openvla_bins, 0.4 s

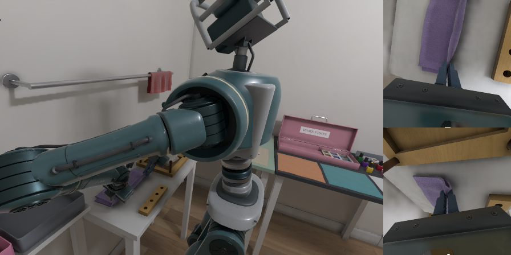R -217 218 912, -54 83 12, 82 55 -17, 6. L -292 272 744, -28 62 73, 82 55 -16, 6. Base. Camera 586, 10 -93 -36

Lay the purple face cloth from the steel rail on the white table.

134 135 128 129 128 130 13 134 135 128 128 126 129 14 128 128 128
